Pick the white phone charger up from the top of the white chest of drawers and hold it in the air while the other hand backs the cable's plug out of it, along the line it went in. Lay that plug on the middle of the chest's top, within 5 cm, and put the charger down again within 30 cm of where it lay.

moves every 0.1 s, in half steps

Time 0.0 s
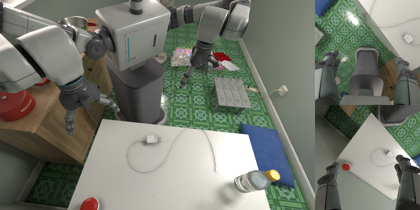C553 R452596312500600500578500563126t500425646i512574647m488574647e374541366 L543605371500600500422500437126t500575645i512426647m488426647e592562450

R499496504t500501500i500499500m500499500 L499498504
Rt500498498i500496500m500496500
Rt500512504i500481505m500481505
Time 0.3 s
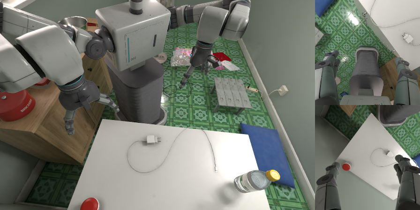C553 R452596312500600500578500563126t500425645i512571647m488571647e374541366 L543605371500600500422500437126t500575645i512426647m488426647e592562450

Rt500527507i500479505m500479505
Rt500527507i500479504m500479504
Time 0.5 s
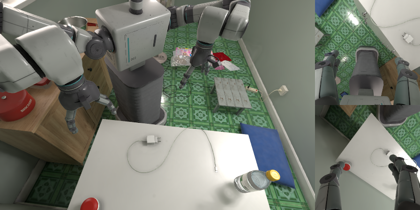C553 R452596312500600500578500563098t500441650i512557651m488557651e374541366 L543605371500600500422500437126t500575645i512426647m488426647e592562450

Rt500522504i500479502m500479502
Rt500514501i500479501m500479501
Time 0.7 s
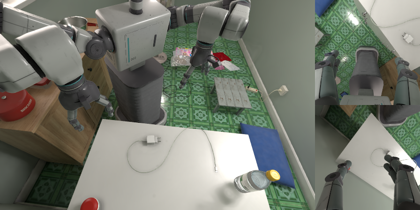C553 R452596312500600500578500563080t500452652i512548652m488548652e374541366 L543605371500600500422500437126t500575645i512426647m488426647e592562450

Rt500511500i500479500m500479500
Rt500509499i500481498m500479498
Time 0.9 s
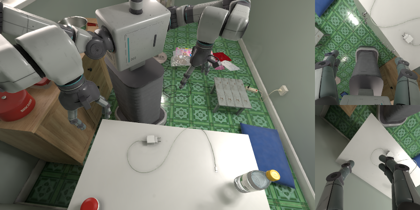C553 R452596312500600500578500563056t500460652i512533652m488533652e374541366 L543605371500600500422500437126t500575645i512426647m488426647e592562450

Rt500510498i500486498m500479497
Rt500510497i500490497m500480495
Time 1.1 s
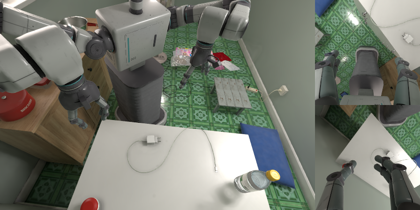C553 R452596312500600500578500563039t500466651i512524651m488520650e374541366 L543605371500600500422500437126t500575645i512426647m488426647e592562450

Rt500511496i500492497m500480494
Rt500511496i500494497m500481493
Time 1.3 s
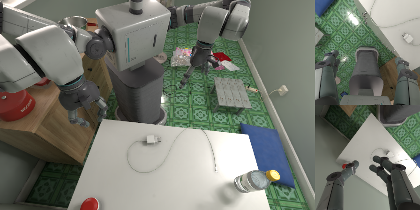C553 R452596312500600500578500563024t500472649i512519649m488509647e374541366 L543605371500600500422500437126t500575645i512426647m488426647e592562450

Rt500509496i500496497m500482491
Rt500505497m500482490
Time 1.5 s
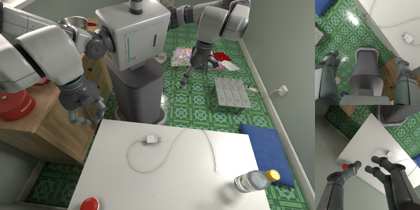C553 R452596312500600500578500563012t500478647i512517647m488498642e374541366 L543605371500600500422500437126t500575645i512426647m488426647e592562450

Ri500499499m500486491
R501494506m500490492
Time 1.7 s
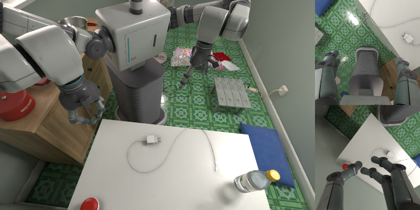C553 R452596312500600500578500563007t500479645i512516646m488489636e374541366 L543605371500600500422500437126t500575645i512426647m488426647e592562450

Rm500494493
Rm500496494
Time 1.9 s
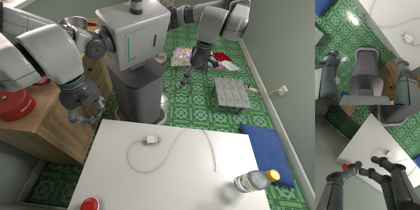C553 R452596312500600500578500563005t500479645i512516646m488486632e374541366 L543605371500600500422500437126t500575645i512426647m488426647e592562450

Rm500496494
Rm500497494
Rm500497493 L500496500t500498500i500502500m500502500
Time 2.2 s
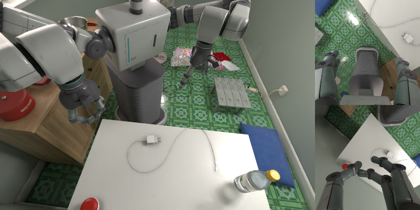C553 R452596312500600500578500563005t500479645i512516646m488484629e374541366 L543605371500600500422500437126t500575645i512426647m488426647e592562450

R508502503501498496500m500497493 L489498490500494502500t500492500i500508500m500508500
R514510502503494492500m500497493 L475498476501488504500t500488500i500512500m500512500
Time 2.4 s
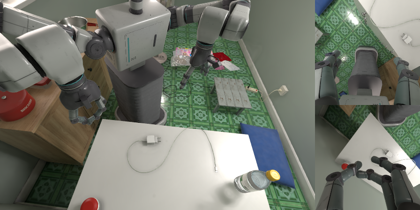C553 R453596313502600501577498564004t500479645i512516646m488483624e374542366 L541605369499600500424499435122t500570646i512431647m488431647e592562449

R518524503506490489500m500497493 L460502457503480507500t500489500i500511500m500511500
R518536503506488485500m500497493 L449506441505472509500t500491500i500511500m500511500
